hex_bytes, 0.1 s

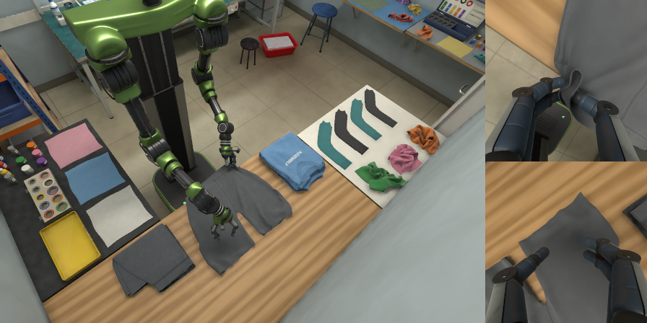R 1 1256 383, 13 87 -47, -99 6 -16, 51, tips 0 -35 146, 12 33 147, -12 33 147. L 26 1357 834, 30 91 -30, -34 -19 -92, 0, tips 0 3 141, 12 -9 145, -12 -9 145. Base. Camera 2160, 6 84 54, 100 -7 0

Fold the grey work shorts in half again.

8008008008008008009728008008008008008008008008007FB80A805800800800FFF800800800800800800800800800800800800
